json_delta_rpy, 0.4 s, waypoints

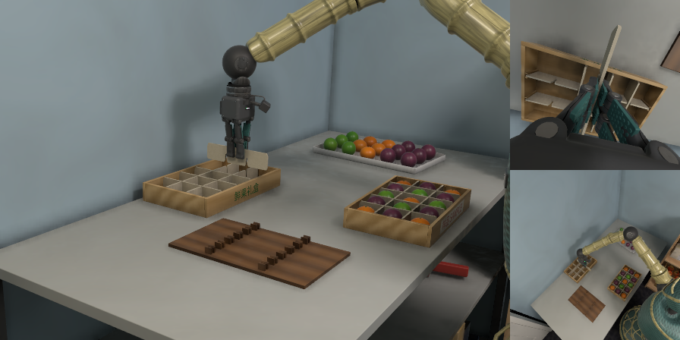R 852 -197 908, 0 1 -100, 22 97 1, 3. Base. Camera 255 1309 1321, 33 -90 -28, -94 -35 3

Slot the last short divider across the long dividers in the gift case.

{"arm": {"position": {"x": 42.8, "y": -105.5, "z": -15.4}, "rotation": {"roll": -0.2, "pitch": -0.1, "yaw": -0.1}, "grip": 0.00}}
